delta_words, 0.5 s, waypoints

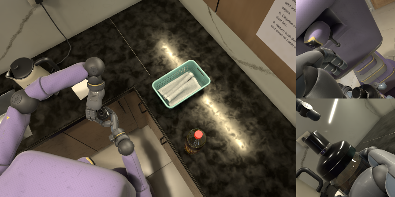R -313 994 331, -94 5 35, 35 0 94, 19, tips 16 17 105, 26 51 104, 7 51 105. L -286 873 322, 1 100 0, 20 -1 98, 83, tips 17 11 104, 26 -92 107, 7 -92 107. Camera 1108, -8 92 38, 100 8 0

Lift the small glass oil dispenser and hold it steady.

R up 1 tipaway 0 close 15t501520497i500483492m500493498 L right 0
